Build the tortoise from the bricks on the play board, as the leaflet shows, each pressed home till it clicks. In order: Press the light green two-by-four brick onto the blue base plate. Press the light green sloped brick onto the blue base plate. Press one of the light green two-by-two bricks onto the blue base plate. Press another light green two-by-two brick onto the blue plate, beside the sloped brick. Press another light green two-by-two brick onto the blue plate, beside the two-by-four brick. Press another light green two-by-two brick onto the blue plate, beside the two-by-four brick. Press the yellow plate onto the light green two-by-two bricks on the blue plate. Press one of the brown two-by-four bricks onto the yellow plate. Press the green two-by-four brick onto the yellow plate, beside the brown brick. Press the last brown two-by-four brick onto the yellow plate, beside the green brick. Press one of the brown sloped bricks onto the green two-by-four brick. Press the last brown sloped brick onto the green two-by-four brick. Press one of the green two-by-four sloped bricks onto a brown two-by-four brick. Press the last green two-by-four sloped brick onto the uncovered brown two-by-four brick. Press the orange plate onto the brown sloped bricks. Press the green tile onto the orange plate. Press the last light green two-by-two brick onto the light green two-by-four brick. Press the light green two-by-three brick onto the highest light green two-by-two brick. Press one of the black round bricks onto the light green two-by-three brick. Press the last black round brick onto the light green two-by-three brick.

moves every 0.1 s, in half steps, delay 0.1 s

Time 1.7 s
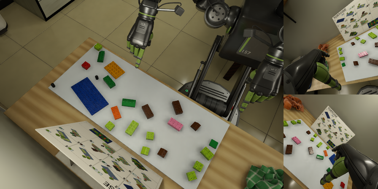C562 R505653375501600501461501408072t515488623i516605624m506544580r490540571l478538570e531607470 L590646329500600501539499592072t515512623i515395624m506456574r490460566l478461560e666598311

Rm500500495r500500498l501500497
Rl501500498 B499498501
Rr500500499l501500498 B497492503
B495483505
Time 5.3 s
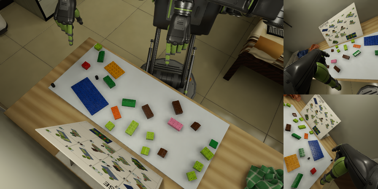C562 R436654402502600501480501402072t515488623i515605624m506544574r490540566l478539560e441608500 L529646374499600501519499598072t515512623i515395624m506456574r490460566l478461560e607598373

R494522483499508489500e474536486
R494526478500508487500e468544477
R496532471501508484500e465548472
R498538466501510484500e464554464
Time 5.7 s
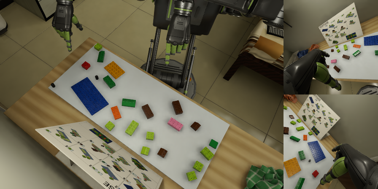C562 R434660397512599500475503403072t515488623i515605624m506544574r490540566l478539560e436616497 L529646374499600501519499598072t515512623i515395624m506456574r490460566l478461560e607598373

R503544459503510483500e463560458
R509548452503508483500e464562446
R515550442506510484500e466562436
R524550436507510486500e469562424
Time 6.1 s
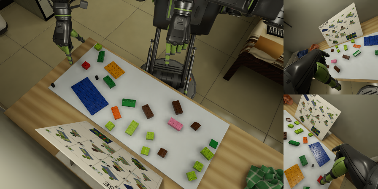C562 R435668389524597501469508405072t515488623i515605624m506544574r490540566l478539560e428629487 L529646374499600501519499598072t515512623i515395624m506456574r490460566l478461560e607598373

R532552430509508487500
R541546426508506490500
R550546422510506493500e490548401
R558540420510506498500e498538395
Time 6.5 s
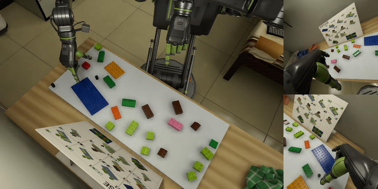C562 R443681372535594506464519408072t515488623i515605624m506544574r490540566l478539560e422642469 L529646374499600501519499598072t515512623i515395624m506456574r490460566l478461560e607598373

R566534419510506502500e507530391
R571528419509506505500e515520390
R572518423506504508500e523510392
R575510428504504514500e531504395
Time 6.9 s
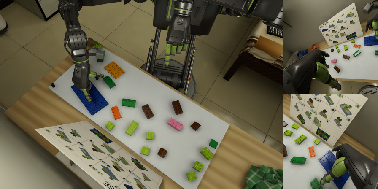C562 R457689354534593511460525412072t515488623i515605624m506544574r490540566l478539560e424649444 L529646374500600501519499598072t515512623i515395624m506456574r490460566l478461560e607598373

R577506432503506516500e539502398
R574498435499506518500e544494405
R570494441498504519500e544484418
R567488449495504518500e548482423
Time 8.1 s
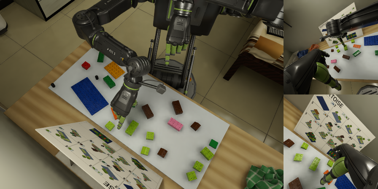C562 R491684324501600501447501415072t515488623i515605624m506544574r490540566l478539560e450641400 L529646374499600501519499598072t515512623i515395624m506456574r490460566l478461560e607598373

hold
hold
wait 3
R503496503
R504494505
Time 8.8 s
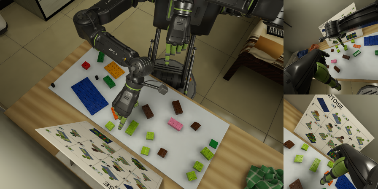C562 R492684323500600500447500415072t515488623i515605624m506544574r490540566l478539560e451640399 L529646374499600501519499598072t515512623i515395624m506456574r490460566l478461560e607598373

hold
hold
hold
R501508502t500511501i500490501 L510506489500498500500t500489501i500517501
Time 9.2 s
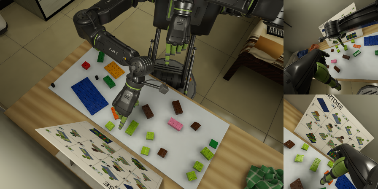C562 R492684323500600500447500415072t515488623i515605624m506544574r490540566l478539560e451640399 L529646374499600501519499598072t515512623i515395624m506456574r490460566l478461560e607598373

R501518502 L518514472500494500500t500488501
R503524501t500505502i500491502 L527526454500484500500t500487501i500515501
R503522501t500513502i500484502m500500498r500501498l501500498 L534532440500474500500t500488500i500512500
R503522501t500501500i499500500m501500500r500501500l501500500 L541540426500466500500t500487500i500506500
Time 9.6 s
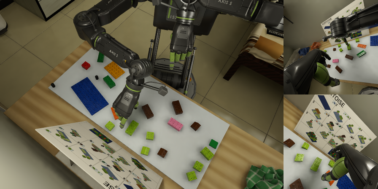C562 R492688323500600500447501415058t515496625i515595626m506544574r490540566l478539560e451641399 L533650366500600501511499599051t515499624i515412625m506456574r490460566l478461560e610601371

R503522501m500500501 L546544417498462501500t500488500i500505500
R501522502i500508499m500500501r500500501l500500501 L548546417498462501500t500495500i500503500
R501520502 L548544417499462498500t500496500
R501520502498500501500 L548544417499462498500t500495500i500508500m500500499r500500499l501499499e511526491
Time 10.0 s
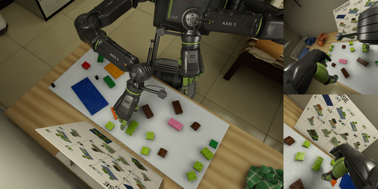C562 R492693323500600500447501415056t515499624i515595625m506544574r490541566l479539560e451644399 L542661348499600501483499599035t515488624i515419625m506456574r490460566l478461560e615607368

R501522502 L546546417500462500500t500498500i500501500m500500501r500501500l501500500e507526490
R501522502 L546544417498462501500t500493499i500507499m500500499r500500499l501500499
R500520500 L546544417497462499500t500501500i500497500m500500501r500500501l500500501
R503522501 L545546416497462499500
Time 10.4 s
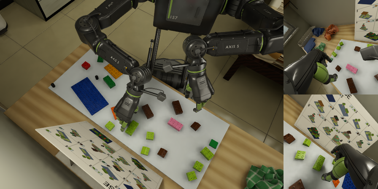C562 R492698323500600500447500415056t515498624i515595626m506544574r490541566l479539560e451647399 L552671329500600501455499589027t515483624i515425625m506456574r490460566l479461559e617614365

R503522501 L545546416500462500500
R501514502 L546546417500462500500t500502500
R501506502 L545546420497462499500r500500499l500500499e473534490
L543544425497466499500e467534491
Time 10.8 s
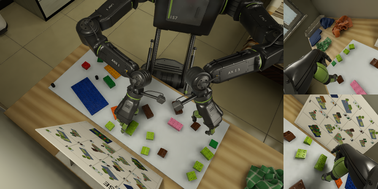C562 R492702323500600500447500415056t515498624i515595626m506544574r490541566l479539560e451649399 L562682310500600501431499573032t515485624i515421625m506456575r490460567l478461560e614622362

L537540432498470501500e463538491
L526532451498476501500
L516522468498484501500
L509510485498492501500
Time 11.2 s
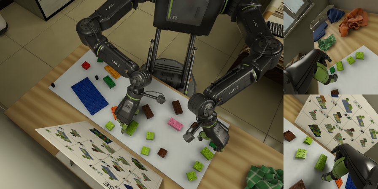C562 R492703323500600500447500415056t515498624i515595626m506544574r490541566l479539560e451650399 L569690296500600500418500557032t515486624i515421625m506456575r490460566l478461559e607630361

L504502498
hold
hold
hold
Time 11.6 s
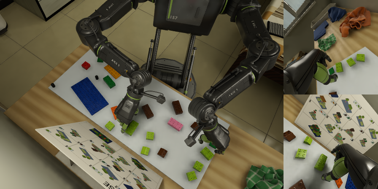C562 R492703323500600500447500415056t515498624i515595626m506544574r490541566l479539560e451650399 L570691295500600500416500555032t515486624i515421625m506456575r490460566l478461559e606631361

hold
R501498502
L501496502
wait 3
R507498497e509492491
R514498492
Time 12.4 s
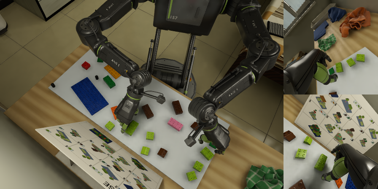C562 R492703323500600500447500415056t515498624i515595626m506544574r490541566l479539560e451650399 L570691295500600500416500555032t515486624i515421625m506456575r490460566l478461559e606631361

R517500488501498502500
R516504491
R511506495
R504504498 L502496504
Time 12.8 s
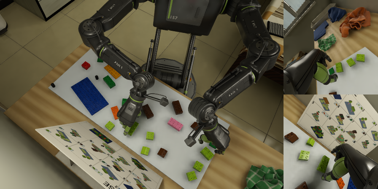C562 R495703321500600500447500415056t515498624i515595626m506544574r490541566l479539560e454649396 L570691295500600500416500555032t515486624i515421625m506456575r490460566l478461559e606631361

hold
hold
hold
hold
hold
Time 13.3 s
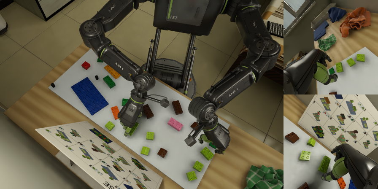C562 R495704320499600500447500415056t515498624i515595626m506544574r490541566l479539560e455649396 L570691295500600500416500555032t515486624i515421625m506456575r490460566l478461559e606631361

R501518502t500505500i500496500
R501538502
R502536504t500505500
R499522503t500505500i500497500
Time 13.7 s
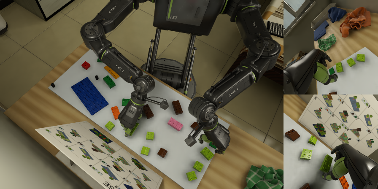C562 R495710320500600501448500415050t515503624i515592626m506544574r490541566l479539560e455652396 L570691295500600500416500555032t515486624i515421625m506456575r490460566l478461559e606631361

R501510502t500505500i500496500
R501502502t500505500
Rt500504500i500496500 L501498502
Rt500504500i500496500
Rt500504500
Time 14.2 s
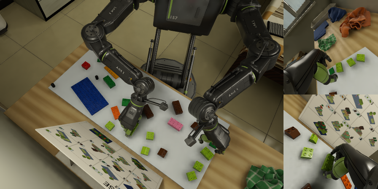C562 R495712320500600500447500415042t515508624i515587626m506544574r490541566l479539560e455653396 L570691295500600500416500555032t515486624i515421625m506456575r490460566l478461559e606631361

Rt500499500i500501500
Rt500505500i500496500m500500499r500500499l500500499
Rt500510500i500490500m500500497r500500497l500500497
Rt501515499i501485499l501500497
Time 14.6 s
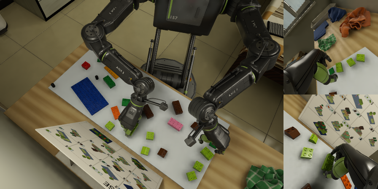C562 R495712320500600500447500415040t515510624i515586626m506544574r490540566l479539560e455653396 L570691295500600500416500555032t515486624i515421625m506456575r490460566l478461559e606631361

Rm500500497r500500497
Rt501514499i501485499m500500497r500500497l501501497
Rt501515498m500500497
Rm500500497r500500497
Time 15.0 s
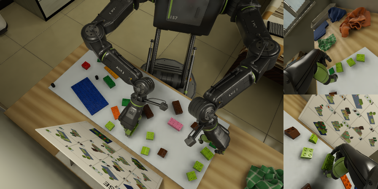C562 R495712320500600500447500415038t515511625i515584626m506544570r490540562l479540556e455653396 L570691295500600500416500555032t515486624i515421625m506456575r490460566l478461559e606631361

Rm500500497r500500497l500500498
hold
Rt500514499m500500497r500501497l500500498
hold
R501496502m500500497l500501498
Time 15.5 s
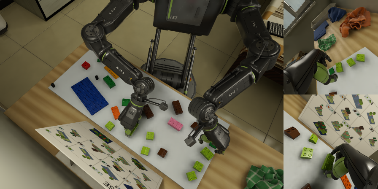C562 R495712320500600500447500415038t515511624i515584626m506544566r490540559l479540553e455653396 L570691295500600500416500555032t515486624i515421625m506456575r490460566l478461559e606631361

R496482506500496500500
R488468512500492500500m500501498r500501499
R470458527499480498500
R451456542499468498500
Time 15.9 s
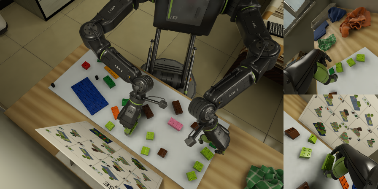C562 R494709321499600500450500413038t515511624i515584626m506544563r490541557l478541551e453652398 L570691295500600500416500555032t515486624i515421625m506456575r490460566l478461559e606631361

R431460556500460500500r499501499l500501499e417472582
R422468565500456500500e417472597
R419474568500454500500
R419480568500452500500
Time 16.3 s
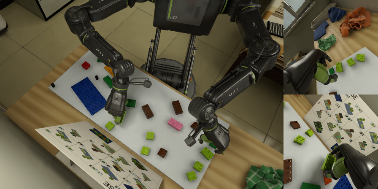C562 R480701333500600500476500403039t515511624i515584626m506545562r490543556l478542551e436646415 L570691295500600500416500555032t515486624i515421625m506456575r490460566l478461559e606631361

R419486568500452500500
R418492571501452502500
R418496571501452502500
R417500569500452500500
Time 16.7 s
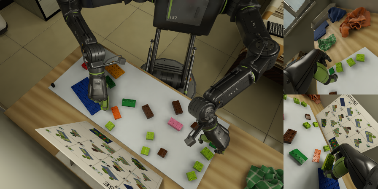C562 R462698348500600500512500401039t515511624i515584626m506545562r490543556l478542550e425645439 L570691295500600500416500555032t515486624i515421625m506456575r490460566l478461559e606631361

R417508569500454500500
R421516567501454502500
R431522560501456502500
R442528551500460500500
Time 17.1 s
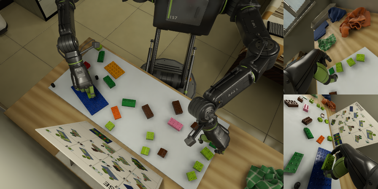C562 R444700363500600500545500410039t515511624i515584626m506545562r490543556l478542550e422644457 L570691295500600500416500555032t515486624i515421625m506456575r490460566l478461559e606631361

R463530535500470500500
R482526519500482500500
R495516509
R500506504501498502500
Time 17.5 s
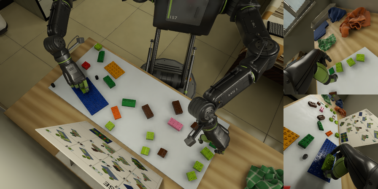C562 R435706370501600499563499422039t515511624i515584626m506545562r490543556l478542550e422645460 L570691295500600500416500555032t515486624i515421625m506456575r490460566l478461559e606631361

R503500501
hold
R503498501
hold
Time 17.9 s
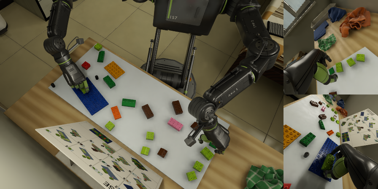C562 R435708371500600500564500423039t515511624i515584626m506545562r490543556l478542550e422645460 L570691295500600500416500555032t515486624i515421625m506456575r490460566l478461559e606631361

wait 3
R504502505
R505506506
R503508507
R502506504
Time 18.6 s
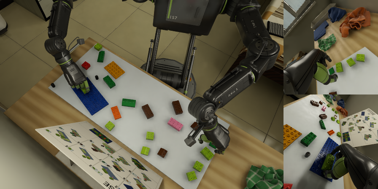C562 R435709371500600500564500423039t515511624i515584626m506545562r490543556l478542550e422645461 L570691295500600500416500555032t515486624i515421625m506456575r490460566l478461559e606631361

R503502501
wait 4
Rt502524496i502476497m500500501r500500501l501499501
R503502501t503537491i504464492
R503506501t503538491i504463492
R501508502t503539490i504462490r500501499
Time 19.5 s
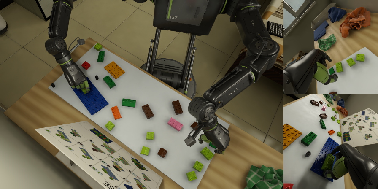C562 R435710371500600500564500423038t515512624i515584626m506545563r490542557l478541551e422645461 L570691295500600500416500555032t515486624i515421625m506456575r490460566l478461559e606631361

R501512502l500501500
R502516504m500500499
R502518504
R500522504
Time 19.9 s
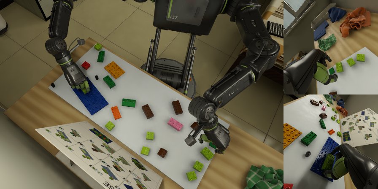C562 R435710371500600499563499423037t515512624i516583625m506545563r490543556l478542551e422646461 L570691295500600500416500555032t515486624i515421625m506456575r490460566l478461559e606631361

R500526504
R500528504
R500528504
R501530506
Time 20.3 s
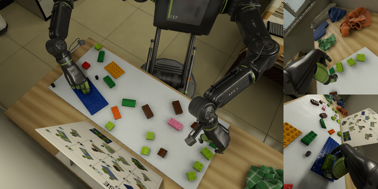C562 R435711371500600499563499423037t515512624i516583625m506545562r490543556l478542551e422646460 L570691295500600500416500555032t515486624i515421625m506456575r490460566l478461559e606632361

hold
hold
R500510504t502530494i502471495
R501498502t501510499i501490499
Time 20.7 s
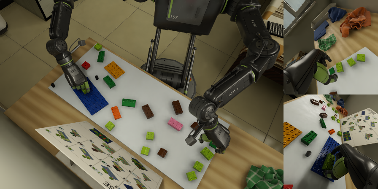C562 R435711371500600498563499423038t515511624i515583625m506545562r490543556l478542551e422646460 L570691296500600500416500555032t515486624i515421625m506456575r490460566l478461559e606632361

R503496501t500499500i500501500
Rt500497500i501503500
Rt499495500i500505500
R503496501t500490500i500509500m500499505r500498503l501498503
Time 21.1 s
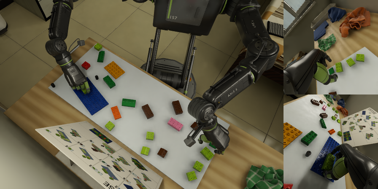C562 R435711371500600500564500423041t515509624i515586625m506545562r490543556l478542551e422646460 L569691295500600500416500555032t515486624i515421625m506456575r490460566l478461559e606631361

R503490501t500493500i500507500m500499506r500499503l500499503
R503482501t500497500i499502500m500501507r500498506l501498505
R501472502m500500506r500499503l500499503
R501464502m500500505r500500502
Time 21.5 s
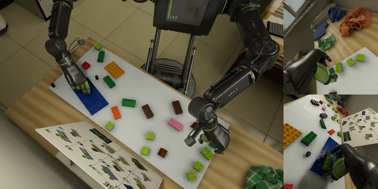C562 R435710371500600500564500423052t515501624i515593625m506544568r490542559l478541554e422646461 L570691295500600500416500555032t515486624i515421625m506456575r490460566l478461559e606631361

R503472501t500501500m500499504r500500502l500500502
Ri500499500
Rr500500502
Rm500500501r500500502l501500502
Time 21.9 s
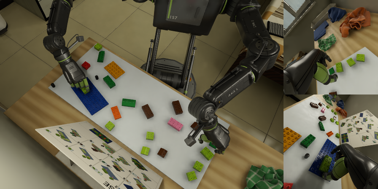C562 R435705371500600500564500423050t515502624i515591625m506544574r490541563l478540557e422645461 L570691295500600500416500555032t515486624i515421625m506456575r490460566l478461559e606631361

R504498500t500507500i500493500r500499503l501499502
R513494490500502500500t500504501i500495501
R525490478500506500500t501516500i501484500m500500498r500499500l500500499e498496481
R543488460500512500500t500504500i500495500m501500500r500500501l500500501e500496467
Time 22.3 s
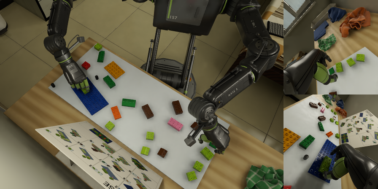C562 R437705370500600500563500422043t515507625i515586626m506544574r490540566l479539560e422645461 L570691295500600500416500555032t515486624i515421625m506456575r490460566l478461559e606631361

R558488445500520500500i500496500m500500501l500500501e501498455
R569492435500526500500t500501500i500497500m500500501r500500501l500500501
R573492429498528501500t501514498i502484498m500500498r500500498l500500498
R575494428498528501500t500502500i500500499m500500499r500500499l500500499
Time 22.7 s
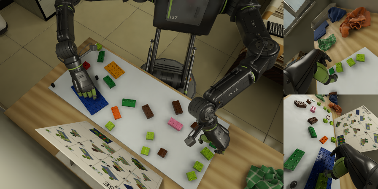C562 R449703357500600500550500413033t515513625i515578626m506544574r490540566l478539560e422645451 L570691295500600500416500555032t515486624i515421625m506456575r490460566l478461559e606631361

R577494427500530500500t500499500i500505500
R578494429499530498500m500500501r500500501
R576496430497530499500l501500501
R575496428498530501500m500500501
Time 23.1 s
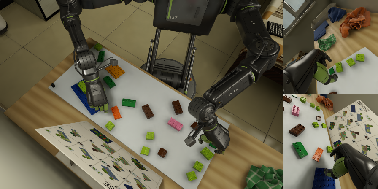C562 R465703341500600500530500405032t515515624i515579625m506544574r490540566l478539559e426645434 L570691295500600500416500555032t515486624i515421625m506456575r490460566l478461559e606631361

R577496427500530500500e549498405
R578496429500530500500e555494409
R576498430498530501500
R576500430498530501500
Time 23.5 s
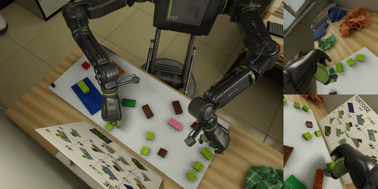C562 R479702327500600500511500401032t515514624i515579625m506544574r490540566l479539560e436645415 L570691295500600500416500555032t515486624i515421625m506456575r490460566l478461559e606631361

R575498428499530498500
R576500430500530500500
R574500431498528501500
R571502434498526501500
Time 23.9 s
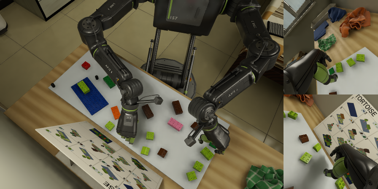C562 R497703308500600500486500401032t515514624i515579625m506544574r490540566l479539560e453646397 L570691295500600500416500555032t515486624i515421625m506456575r490460566l478461559e606631361

R562504443500524500500e602502449
R545502459500518500500
R528500474498510501500
R514502487
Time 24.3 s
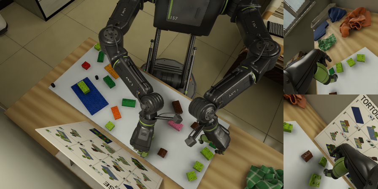C562 R509704297500600501470501404032t515514624i515579625m506544574r490540566l479539560e474647386 L570691295500600500416500555032t515486624i515421625m506456575r490460566l478461559e606631361

R505502496
hold
hold
hold
hold
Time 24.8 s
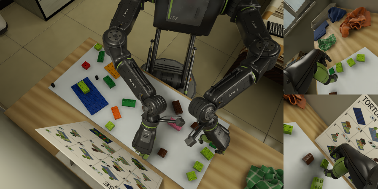C562 R510705295500600500470500405032t515514624i515579625m506544574r490540566l479539560e478648384 L570691295500600500416500555032t515486624i515421625m506456575r490460566l478461559e606631361

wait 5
R499516503500502500500t500505500i500495500
R502536504500504500500
R502536504t500505500
R501522502t500504500i500495500
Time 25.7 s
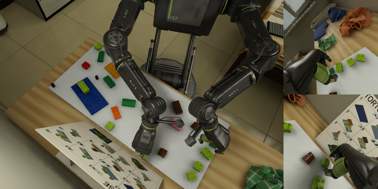C562 R510709295500600500469500405028t515517624i515576625m506544574r490540566l479539560e478650384 L570691295500600500416500555032t515486624i515421625m506456575r490460566l478461559e606631361

R501508502t500504500
Rt500504500i500495500
Rt500504500i500495500
Rt500504500
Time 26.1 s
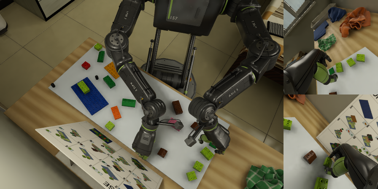C562 R510712295500600500468500405021t515522624i516571625m506544574r490540566l479539560e479652384 L570691295500600500416500555032t515486624i515421625m506456575r490460566l478461559e606631361

Rt500504500i500495500
Rt499500500i499500500
Rt500505499i500495499m500500499r500500499l500500499
R499498503t500511497i501489497m500500497r500500497l500500497
R499496503t501515496i502485496
R494482507499496498500m500500497r500500497l501500497
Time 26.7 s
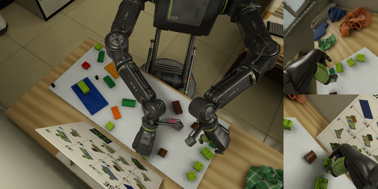C562 R510712295500600500468500405016t515525624i515568625m506544573r490540565l479539559e479652384 L570691295500600500416500555032t515486624i515421625m506456575r490460566l478461559e606631361

R490468511499492498500t501514497i502485496m500500497r500500497l501501497
R479464521500478500500m500500497
R469466529500464500500m500500497r500500497l500500498e436480523
R463470535500454500500i502486496m500500497r500500497l500500498
